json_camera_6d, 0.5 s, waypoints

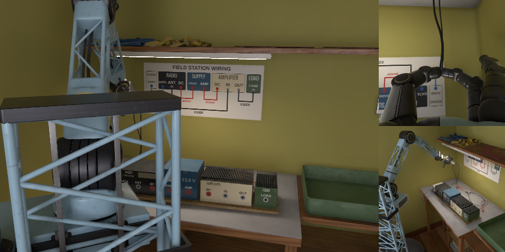R -263 -97 1688, 15 31 94, -97 -13 20, 0, tips 0 -12 158, 30 95 176, 0 7 159, -30 95 176. Base. Camera 636, 1 -97 -24
{"arm": {"position": [-0.263, -0.097, 1.688], "rotation": [-0.189, 0.941, -0.282, -0.970, -0.134, 0.204], "gripper": 0.000, "thumb": [0.000, -0.012, 0.158], "index": [0.030, 0.095, 0.176], "middle": [0.000, 0.007, 0.159], "ring": [-0.030, 0.095, 0.176]}, "base": [0.000, 0.000, 0.000]}

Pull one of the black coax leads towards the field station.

{"arm": {"position": [-0.117, 0.023, 1.657], "rotation": [-0.254, 0.740, -0.623, -0.966, -0.164, 0.199], "gripper": 0.000, "thumb": [0.000, 0.012, 0.140], "index": [0.030, 0.094, 0.176], "middle": [0.000, -0.027, 0.131], "ring": [-0.030, 0.095, 0.176]}, "base": [0.000, 0.000, 0.000]}
